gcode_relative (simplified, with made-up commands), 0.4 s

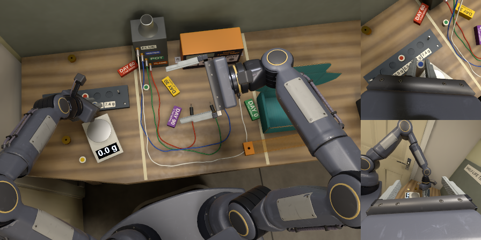R 365 -97 1231, 11 98 -17, 91 -3 42, 110. L 530 131 917, 27 -36 -89, -79 -61 1, 21. Base. Camera 109 -14 1965, 26 -9 -96, -32 -95 0

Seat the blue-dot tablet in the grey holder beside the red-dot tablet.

T2 G91 G1 X44.0 Y-7.7 Z-26.2 A0.0 B-0.1 C-9.4 S17.5
